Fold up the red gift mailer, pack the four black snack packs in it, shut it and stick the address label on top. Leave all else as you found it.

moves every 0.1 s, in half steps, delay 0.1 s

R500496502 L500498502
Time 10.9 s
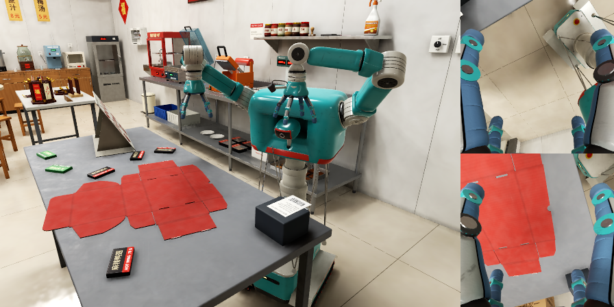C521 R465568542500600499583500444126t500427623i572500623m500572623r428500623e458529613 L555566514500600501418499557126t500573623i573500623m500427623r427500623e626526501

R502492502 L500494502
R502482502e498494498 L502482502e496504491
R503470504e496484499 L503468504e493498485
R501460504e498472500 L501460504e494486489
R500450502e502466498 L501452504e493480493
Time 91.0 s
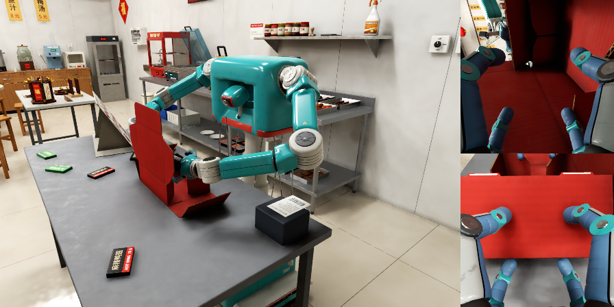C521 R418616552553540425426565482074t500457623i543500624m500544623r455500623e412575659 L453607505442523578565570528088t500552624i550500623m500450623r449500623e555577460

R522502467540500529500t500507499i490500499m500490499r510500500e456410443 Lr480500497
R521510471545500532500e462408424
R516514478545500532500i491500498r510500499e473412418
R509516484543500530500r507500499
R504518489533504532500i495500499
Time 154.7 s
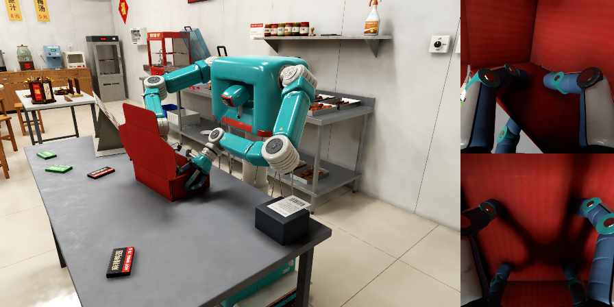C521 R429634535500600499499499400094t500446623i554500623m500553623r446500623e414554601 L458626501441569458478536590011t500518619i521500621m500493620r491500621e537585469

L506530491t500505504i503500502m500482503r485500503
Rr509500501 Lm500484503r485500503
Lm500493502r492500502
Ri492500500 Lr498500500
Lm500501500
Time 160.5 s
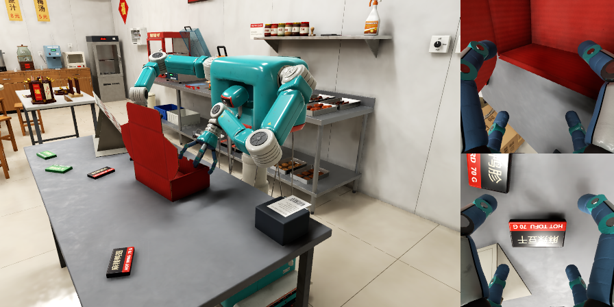C521 R393614605500600500437500423106t500441623i560500623m500560623r441500623e407531670 L467609511454576454490546588106t500560623i560500623m500440623r440500623e525581472

hold
R488514500500498500500
R467544498500496500500
R457562498500496500500
R463560499500496502500
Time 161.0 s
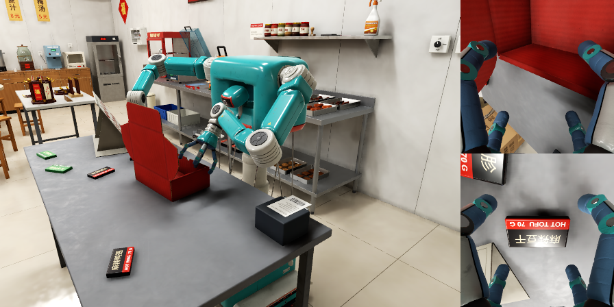C521 R389621604500600500438500422106t500441623i560500623m500560623r441500623e406533668 L467609511454576454490546588106t500560623i560500623m500440623r440500623e525581472

R477550498
R490542500
R496534501500500500500
R498528500
R500518500
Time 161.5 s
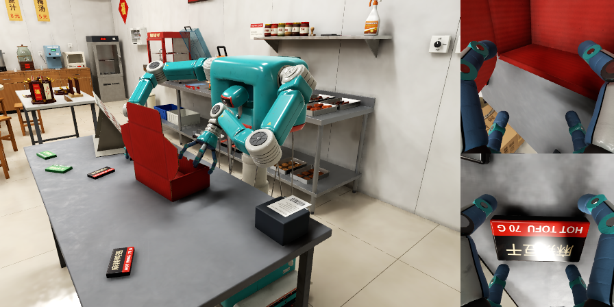C521 R384634604500600500439500421106t500441623i560500623m500560623r441500623e404542663 L467609511454576454490546588106t500560623i560500623m500440623r440500623e525581472

hold
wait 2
Rt500507500i494500500m500494500r505500500
hold
hold
Rt500502500i494500500m500494500r505500500
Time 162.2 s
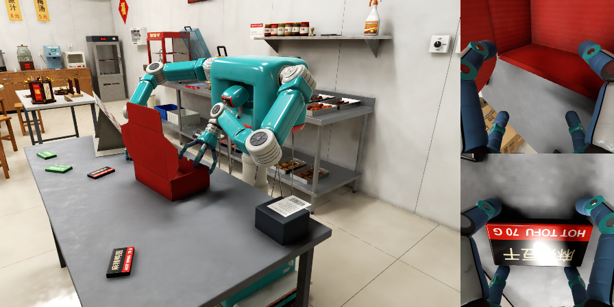C521 R383635604499600500439500421097t500446623i557500623m500557623r443500623e404543662 L467609511454576454489546588106t500560623i560500623m500440623r440500623e525581472

Ri494500500m500494500r506500500
Ri494500500m500494500
Rt500501500i494500500m500494500r506500500
Rt500502500i493500501m500494501r506500501
Rt500503500m500494501r506500501
Rt500503500i494500500m500494500r506500500
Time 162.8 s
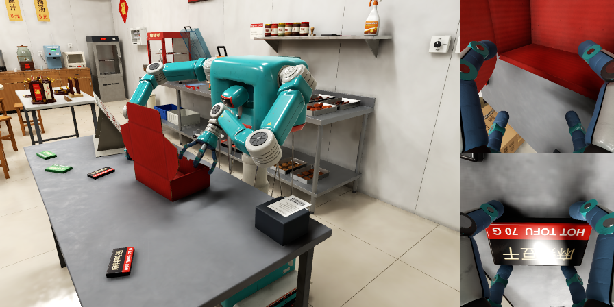C521 R383635604499600500439500421088t500448623i550500623m500550623r448500623e404543662 L467609511454576454489546588106t500560623i560500623m500440623r440500623e525581472

Rt500503500i495500500m500495500r505500500
Rt500503500i499500500m500499500r505500500
Rt500503500r505500500
Rt500504500r505500500
Rt500499500r505500500
Rt500503500i493500500m500493500r506500500
Rt500508500i486500499m500486499r513500499
Rt500513499i480500498m500480498r519500498
hold
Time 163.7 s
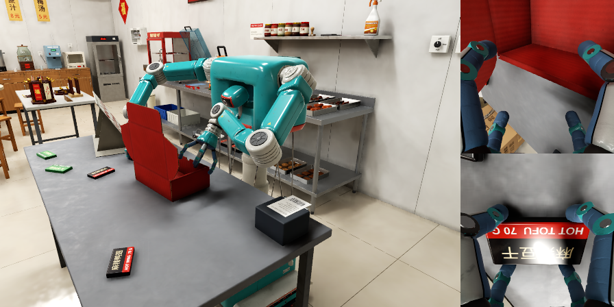C521 R383635604499600500439499421079t500454623i546500623m500546623r455500623e404543662 L467609511454576454489546588106t500560623i560500623m500440623r440500623e525581472

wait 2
Rm500484497
hold
R503496504 L513488485512498487500
R503484504 L538472456534498465500
R502470500 L556460434551498449500e565468446
R502456498 L561454429558498442500
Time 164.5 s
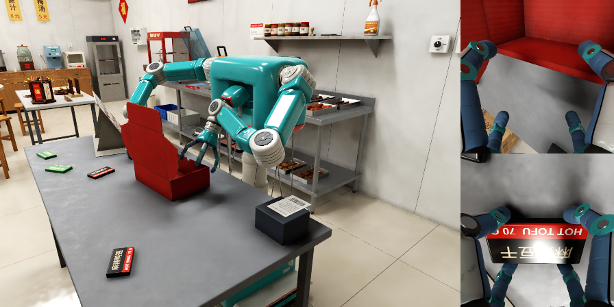C521 R384634604500600500439500421074t500456623i543500623m500543623r458500623e404543663 L471607507465586463494537593106t500560623i560500623m500440623r440500623e530579468

R500448500 L558456435556500444500e553456457
R500432502 L536470464536500466500e533466471
R504416497500502500500 L514488489
R511418484500508500500
R522432465500518500500
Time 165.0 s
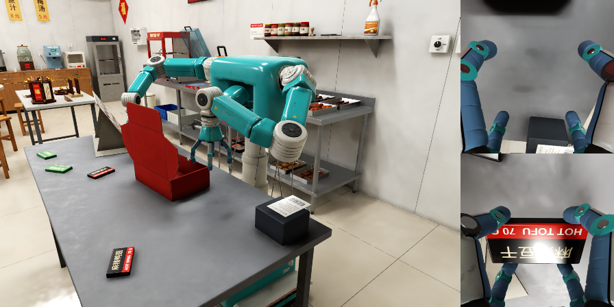C521 R384618604500600500439500421074t500456623i543500623m500543623r458500623e405534666 L483599494500600499501501600106t500560623i560500623m500440623r440500623e541570459

R538456437500530500500 L500498502
R553478416500538500500e483498434
R561488408500538500500
R566490409500534500500
R568490411500532500500
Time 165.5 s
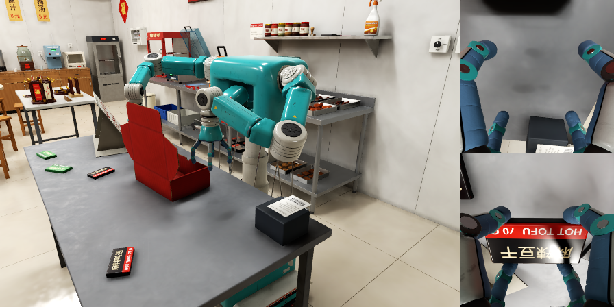C521 R395608586500600500419500441074t500456623i543500623m500543623r458500623e402532654 L483599495500600499501501600106t500560623i560500623m500440623r440500623e541571459

R570488413500532500500m501485498r514499498
R573488416500532500500m501485498r514499498
R573490418498532500500m501485498r514499498e507500411
R573490418498534500500i484499497m501485497
R575488418500536500500i484499497m502485497r514499497
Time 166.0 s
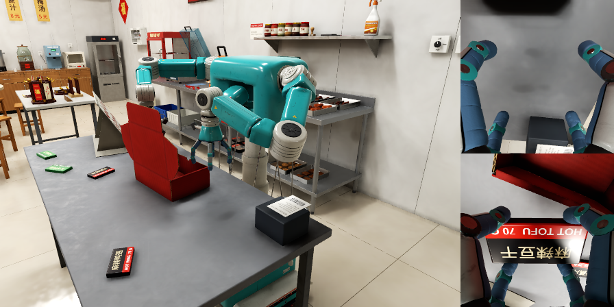C521 R414606561500600500405500468074t500456623i543500623m500543623r458500623e402534630 L483599495500600499501501600106t500560623i560500623m500440623r440500623e540571459

R573488416500542500500i484499497m502485497r514499497
R566490420500542500500i484499498m502485498r514499498
R539494451498526500500i484499498m502485498r514499498
R513496485498510500500i484499497m502485498r514499498
Ri484499497m502485498r514499498
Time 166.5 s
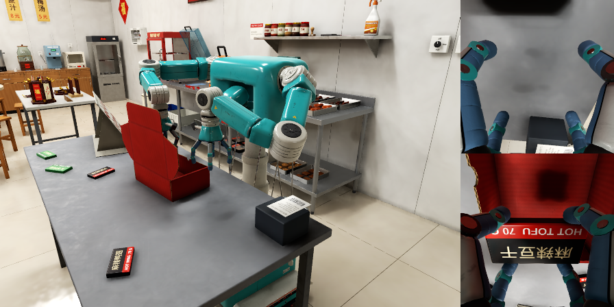C521 R431604541500600500400500500074t500456623i543500623m500543623r458500623e408535608 L483599494500600499501501600106t500560623i560500623m500440623r440500623e540571459

Ri484499497m502485498r514499498
Ri484499498m502485498r514499498
Ri484499498m502485498r514499498
Ri484499498m502485498r514499498
Ri484499497m502485498r514499498 L502498500
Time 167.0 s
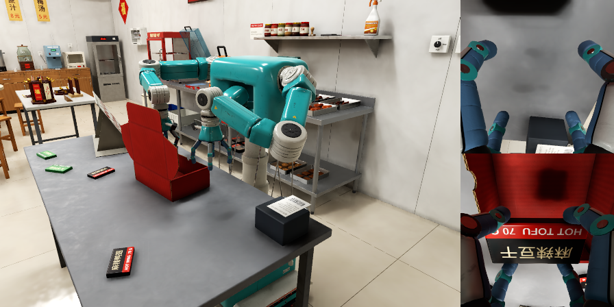C521 R431604541500600500400500501074t500456623i543500623m500543623r458500623e408535608 L483599495500600499501501600106t500560623i560500623m500440623r440500623e540571459

R500498502i484499497m502485498r514499498 L504498499
Ri484499497m502485498r514499498
Ri484499497m502485498r514498498
R502496502i484498497m502485498r514498498
R497516496i484498497m503485498r514498498
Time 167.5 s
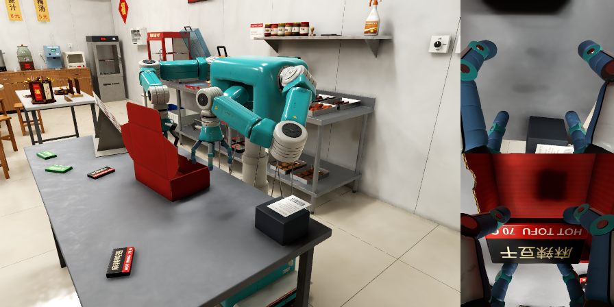C521 R431604541500600500400500501074t500456623i543500623m500543623r458500623e408536608 L483599494500600499501501600106t500560623i560500623m500440623r440500623e541571459

R489552488i484498497m503485498r514498498
R487582484502500500500i484498497m503485498r514498498
R492596491i484498497m503485498r514498498e516554478
R500588498i484498497m503485498r514498498
R502568500i484498497m503485498r513498498
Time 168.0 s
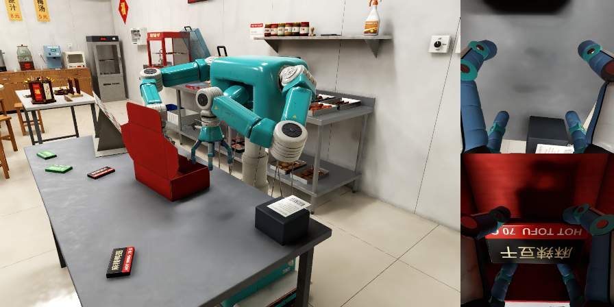C521 R429623538500600501400500501074t500456623i543500623m500543623r458500623e410545605 L483599494500600499501501600106t500560623i560500623m500440623r440500623e541571459

R502550502i484498497m503485497r513498498
R500536502i484498497m503485497r513498498
R502520502i484498497m503485498r513498498
R502506502i484498497m503485498r513498498
Ri484498497m503485497r513498498
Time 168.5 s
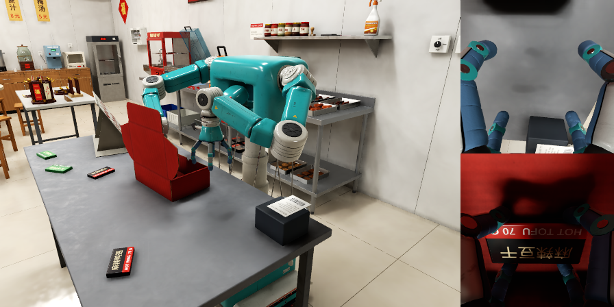C521 R429634538500600501400500501074t500456623i543500623m500543623r458500623e413553604 L483599494500600499501501600106t500560623i560500623m500440623r440500623e541570459

R500500502500500500500i484498497m503485497r513498498
Ri484498498m503485498r513498498
Rt500505499i492499499m501493499r507499499 L512488479e521474482
Rt500499500i500500501m500500501r500500501 L537474440e565424456
R502500502t500498500i501500500m500502500r498500500 L553464410e598386448
Rt500497500i503500500m500502500r497500500 L558462403e603390465
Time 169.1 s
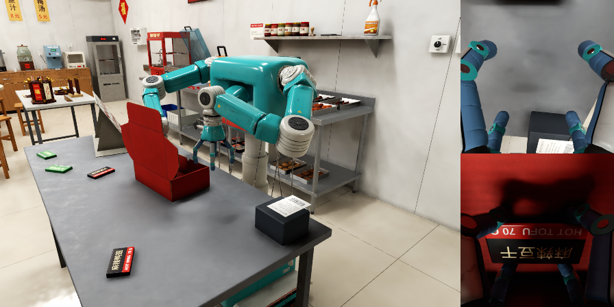C521 R428634538500600500400500501076t500455623i544500623m500544623r457500623e413554604 L487596488500600499501501600106t500560623i560500623m500440623r440500623e547563454

Rt500497500i504500500m500503500r497500500 L558470403e599424486
Rt500493500i508500500m500508500r491500500 L558484403e592450500
Rt500483500i518500500m500519500r481500500 L560500402e583460506
Ri521500499m500521499r478500499 L560508400
R500492502t500491500i519500499m500520498r480500498 L558510401
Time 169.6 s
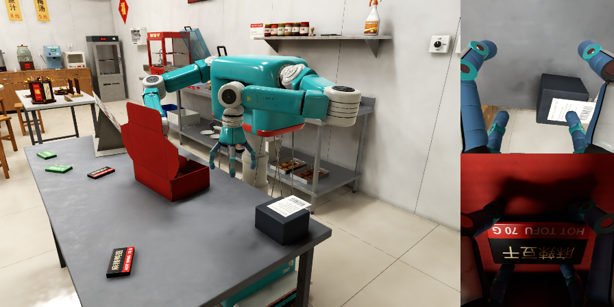C521 R429634538500600500400500501092t500446623i551500623m500551623r449500623e413554604 L502591461500600499501501600106t500560623i560500623m500440623r440500623e574542450

R500476502t500499500i513500498m500511498r490500498e498480500 L558510401e552482514
R500458502i500500499m500499500r501500500 L560512400
R500446500i494500501m500494501r506500501 L562514400498498498500
R502434502i493500501 L560518404
R503418504m500496501 L557526407
